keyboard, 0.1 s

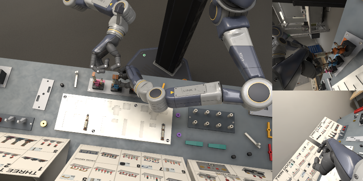R -74 735 341, 29 17 -94, -96 2 -29, 8, tips 18 31 106, 18 63 108, 6 43 74, -10 41 66, -22 39 60. L -49 898 388, -79 61 10, -12 1 -99, 1, tips 15 -35 123, 16 -56 126, 7 -45 63, -10 -43 56, -22 -42 51. Base. Camera 1006, 2 93 36, 100 -2 0

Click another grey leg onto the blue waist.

L> r1 x1
